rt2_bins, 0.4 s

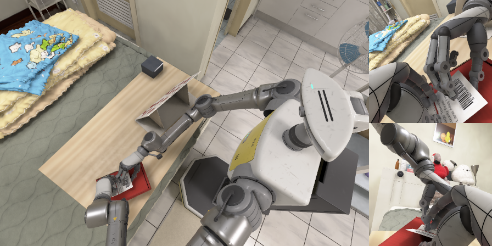R 483 361 223, -21 70 -69, 44 69 57, 30, tips 14 25 134, 26 71 135, 7 71 135, -11 43 71. L 520 413 207, -5 -10 -99, -85 53 -1, 21, tips 16 -32 134, 25 -70 135, 6 -67 135, -11 -70 131. Base. Camera 271 349 1140, 15 -41 -90, -83 -54 11

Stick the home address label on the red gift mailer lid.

0 125 122 128 128 128 128 196 128 131 128 128 128 128 128 128 128 128 128 128 128 128 128 128 128 128 139 128 128 128 128 128 128 129 126 128 128 128 128 128 128 128
